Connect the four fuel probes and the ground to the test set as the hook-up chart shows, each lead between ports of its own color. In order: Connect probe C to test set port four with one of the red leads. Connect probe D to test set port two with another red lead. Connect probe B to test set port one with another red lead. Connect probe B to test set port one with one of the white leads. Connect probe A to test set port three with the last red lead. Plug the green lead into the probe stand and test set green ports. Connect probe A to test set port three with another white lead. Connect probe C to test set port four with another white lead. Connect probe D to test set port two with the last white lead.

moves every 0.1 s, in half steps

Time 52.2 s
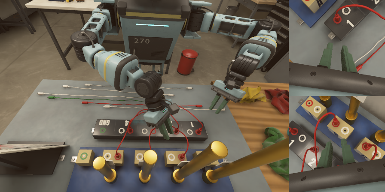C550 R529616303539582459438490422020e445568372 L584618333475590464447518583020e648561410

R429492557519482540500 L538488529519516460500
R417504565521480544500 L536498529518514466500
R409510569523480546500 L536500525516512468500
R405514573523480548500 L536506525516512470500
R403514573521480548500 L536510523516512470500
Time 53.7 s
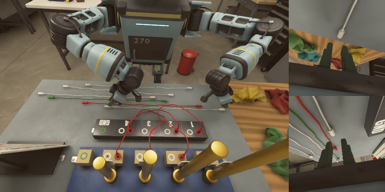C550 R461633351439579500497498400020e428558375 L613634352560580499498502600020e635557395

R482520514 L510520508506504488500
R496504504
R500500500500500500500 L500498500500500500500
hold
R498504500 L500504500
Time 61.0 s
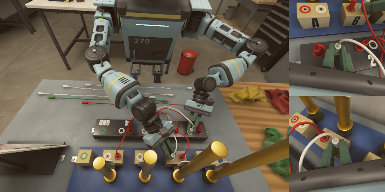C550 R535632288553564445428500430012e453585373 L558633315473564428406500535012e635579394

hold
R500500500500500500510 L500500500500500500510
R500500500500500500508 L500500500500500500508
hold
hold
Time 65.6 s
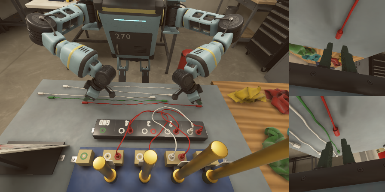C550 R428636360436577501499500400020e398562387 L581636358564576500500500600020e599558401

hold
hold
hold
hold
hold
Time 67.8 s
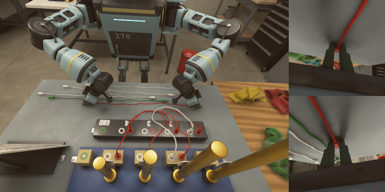C550 R424646359436577499501500400012e397568388 L584646358564576497504501600012e599563401

R512478502498504492500 L488478500496494512500
R524452502494508484500 L476452500488486522500
R538426495488512476500 L466428492480480532500
R552422493488514472500 L464424487479478538500
R572426479486516466500 L472430466479476542500
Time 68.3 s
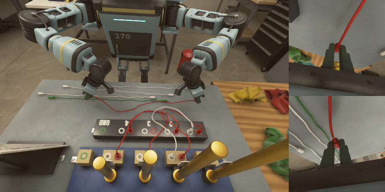C550 R433631358451587497491492401012e392560389 L577631356543590493487513598012e606558408

R590442467481518462500 L483448448479476542500e524484530
R603458453479520458500 L493464430477476542500e514492518
R613468446479522456500 L497474420477476540500
R615474444479522456500 L501480416477476540500
R617472442479520456500 L503478412477478540500
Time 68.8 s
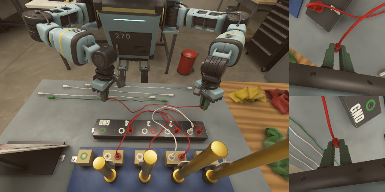C550 R459621347482598488470483406012e399558388 L575623339513598482461522590012e609557412

R615472442477520456500 L505478412477478540500
R615470442477520456500 L503478412477476540500
R615470442477520456500e544508491 L503476412477476540500
R615470440477520456500e550508491 L503476410477476540500
R613468440477520456500 L505478412477478538500
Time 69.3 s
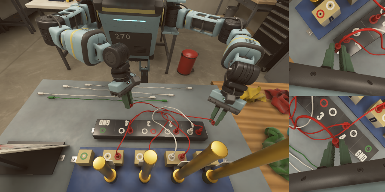C550 R493612331521592468444484419012e412561385 L576615313480589460433517572012e608562409

R611472440477522456500 L503480414477478538500
R605488445477522456500 L499488416477478538500
R591512451477520456500 L497500418477478536500
R561554463479518462500 L489524428480480532500
R534590476482516468500 L483546442484482528500
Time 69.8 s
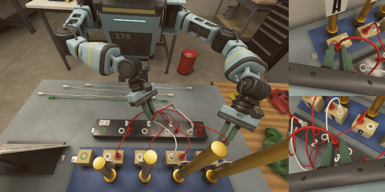C550 R516616319544572447426495433012e423570384 L575615292463570439417504555012e601571403

R514590490488512476500 L483548460488488520500
R506566498492506484500 L488536476492492512500
R500534500 L492520492
R500514502498502498500
hold
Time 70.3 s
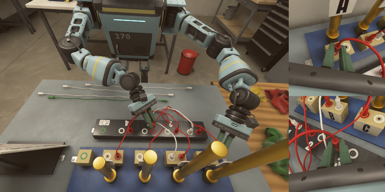C550 R518627318549564441423500437012e422582385 L573622287461564434414500551012e597578400

R500502500500500500500
hold
hold
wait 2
R500512496 L498510494
R500522492 L498522490498500500500
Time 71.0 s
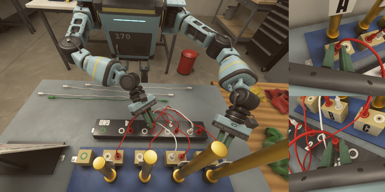C550 R518628317549564441423500436012e423583385 L573622287461564434414500551012e596578400

R500526494 L498528492
R500520498 L500522496
R502520500 L498518498
R502520498 L498518498
R500522500 L500522500
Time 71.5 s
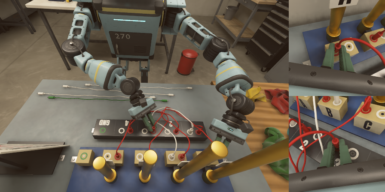C550 R519633316549563441423500436012e424586386 L572628286461563433414501551012e594582398

R496528502 L500528502
R496534502 L500534502
R494538504e504508502 L502538502
R494534504 L500536502
R494530504
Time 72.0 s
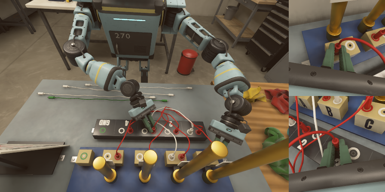C550 R519635316551561439423500436012e425587387 L572630286461561432414500550012e593584399

hold
hold
R494514502 L500514502
R494500502 L500500502
R494498504 L500496502
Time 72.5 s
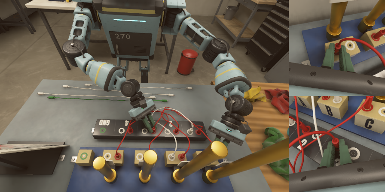C550 R519635316550563441423500436012e424587386 L572630285461563433414500551012e594583399

hold
R494496504
hold
R498498502500500500500
hold
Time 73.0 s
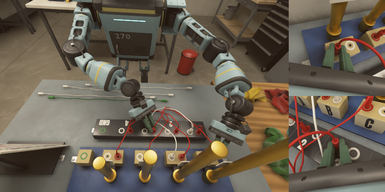C550 R519635316550563441423500436012e424586386 L572630285461564434414500551012e593582398

hold
R498498502
R500498502
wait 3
R500498502500500500510 L500496504500500500510
R500498502500500500508 L500496504500500500508
hold
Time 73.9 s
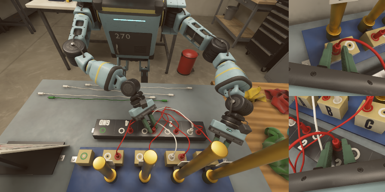C550 R519635316549564441423500436022e425586386 L572629286461564433414500551021e594582399

hold
hold
R488490510 L508488510502502500500
R472468530502500502500 L520470532502502498500
R461442547504496508500 L533452552506506490500
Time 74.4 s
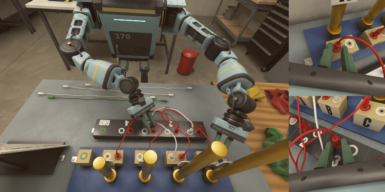C550 R516632319549564441423500436020e420585386 L574626289461565434414501551020e598580401

R457422559508492518500 L537444563512512478500
R447422559514488526500 L527446570520520468500
R433434557516486532500 L511460572523522464500
R413458551518484536500e446428507 L491478570523522462500
R395478547521482538500e440440513 L475490566521522464500
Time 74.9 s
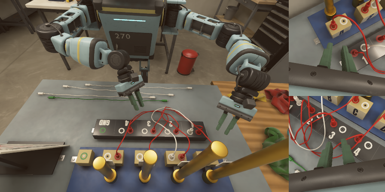C550 R499615334537580453431490428020e405567386 L579615307473583451426514565020e608567410

R383496542521480538500e436458517 L461500563522520466500
R377508540521480538500e438470519 L453508561522520466500
R375514538521482538500e442476521 L447512561522520466500
R375512538521484538500 L447508561520520468500
R375510538521484538500 L447508561520520468500
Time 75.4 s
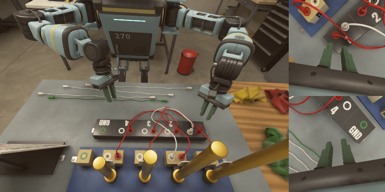C550 R466616344512595472449482416020e389558391 L567616324494595470445522581020e606560408

R375512538521482538500 L449510561520518466500
R375510538521482538500 L449508561520518466500
R372510536521482538500e458482527 L449506561520518468500e460478467
R372510536521482538500 L449508559522520468500e452476465
R372508536521482538500 L449510559520518468500
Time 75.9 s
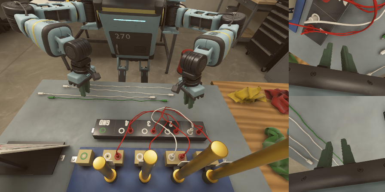C550 R433619353482598488470483406020e376555398 L554619340521597486467520592020e597554401

R374514536519484538500 L451514557520518468500
R374522536519484538500 L451520557520518470500
R378532534518484536500 L451530557520518470500
R382542532516486532500e466510526 L451540557518518468500
R386550532516486532500 L451548555518518468500
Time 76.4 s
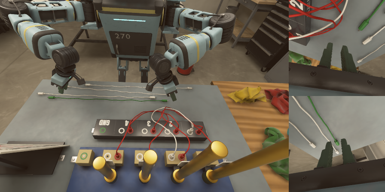C550 R400625362453588499488492401020e365556406 L541625356547588496488511599020e581554391

R390552530514486530500 L453552553518518470500
R408548525512488526500 L461546543516514474500
R430536519508492520500 L472536532512510482500
R460520511504496512500 L484520518506506490500
R484508504502498504500
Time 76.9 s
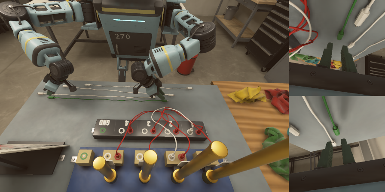C550 R379636367436577501498500400020e359561411 L532636366564577499501501600020e564561385

hold
hold
R500502498 L502504500
R492518496500498500500 L510520502502500500500e500504500
R486534494 L520536506
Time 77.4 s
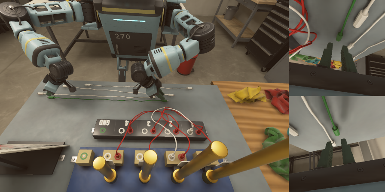C550 R378637367436577501498500400020e359561411 L533638366564577499501500600020e564562385

R486538496500496500500 L520540504
R490534496 L516536502
R494528498500498500500 L508528502
R498520500 L502520502
R500512500 L500512500
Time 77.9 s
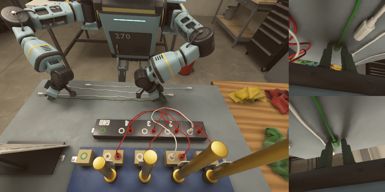C550 R376646366436577500500500400020e360565410 L536646367564577500501499600020e566566385

R500504500
hold
R500502500500500500480 L500504500500500500480
hold
hold
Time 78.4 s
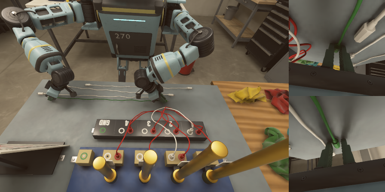C550 R376646366436576500501500400020e360565410 L536646366564577499501500600012e565566385

hold
hold
hold
hold
hold
R512474500496506492500 L486476502498496510500
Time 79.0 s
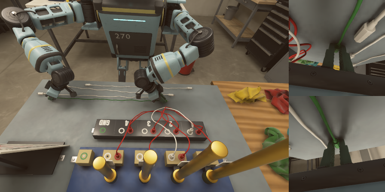C550 R376646366436577500500500400012e360565410 L536646367564577499501500600012e565566385

R528444498488512482500e486470518 L472446500494492522500
R544418489480520472500e480460526 L454420493486488532500
R558414479476524466500e484468522 L440414485485484538500
R567432457473526462500e498478506 L430428469485482540500
R573452435473528460500e512482490 L423448455485482540500
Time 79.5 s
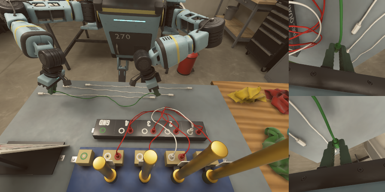C550 R390627360460591493478483404012e356558415 L521627362537593495486511598012e572557387

R579468419473528460500e520496478 L417466443485484540500
R579478413471528460500e526502472 L413476439483484540500
R579480411471528460500 L413476437483484540500
R579476409469528460500 L413472437483484540500
R579482411471528462500 L413478437483484540500
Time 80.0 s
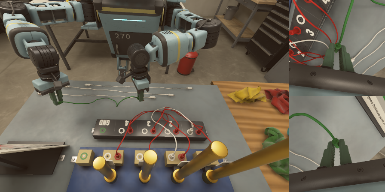C550 R412620337490597476446475420012e363558408 L498619346503599484466516593012e567557386

R579478411471528462500 L413474435483484540500
R579478411469526460500 L413474435483484542500
R577478409469528460500 L415472435481484542500
R575476409469528462500 L415472437481484540500
R575476409469528462500 L415474437483484540500
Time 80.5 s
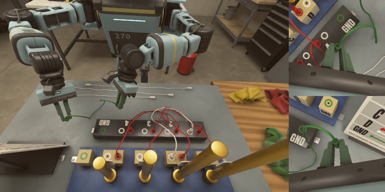C550 R433614313514586451420481443012e373562399 L475611329470590467447513584012e560562384

R575484409469528460500e546520469 L417484437483482542500
R569496409471526462500 L425500441481482542500
R555526419476522468500 L441540453481482540500
R539552431480520474500 L462576467483484538500e500570502
R521558454484514482500 L478582482486490528500
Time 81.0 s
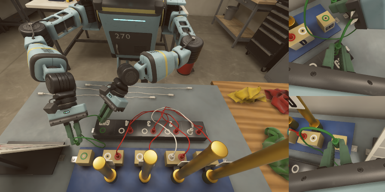C550 R448619292525568431407499465012e386571392 L459619316448569449432502573012e554574383

R510542472490508490500 L490562496492494518500
R502524488 L496534502496498508500
L500514502
hold
hold
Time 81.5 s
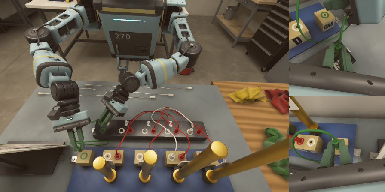C550 R449623290526565428406500467012e389576391 L458625316445564447431500572012e555581384

hold
hold
hold
R498500500
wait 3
R504504492498500500500 L500502498500498502500
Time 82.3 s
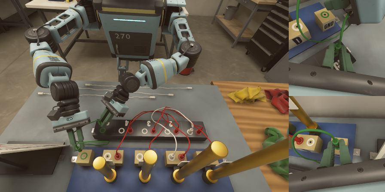C550 R449623290526565428406500467012e389576391 L458625316445564447431500572012e555581384

R508508486 L500508496
R508514488 L500514496
R502518494 L500518498
R500522500 L498520502
R500522500 L498522502
